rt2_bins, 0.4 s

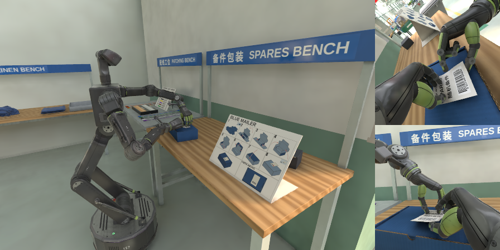R 495 -41 113, 48 72 -50, 81 -13 58, 20, tips 14 21 124, 15 69 126, 6 43 71, -10 41 62, -22 40 56. L 557 -10 95, 1 -4 -100, -23 97 -5, 25, tips 16 -27 125, 21 -67 125, 4 -67 126, -12 -68 122, -27 -70 110. Base. Camera 113 -1333 543, 31 90 -31, 94 -34 -3

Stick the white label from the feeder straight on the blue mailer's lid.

0 131 128 131 128 128 128 186 129 128 128 128 128 128 128 128 129 128 128 129 128 128 130 128 128 128 128 128 128 185 128 128 128 128 128 128 128 128 128 128 128 128 128 128 128 128 128 128
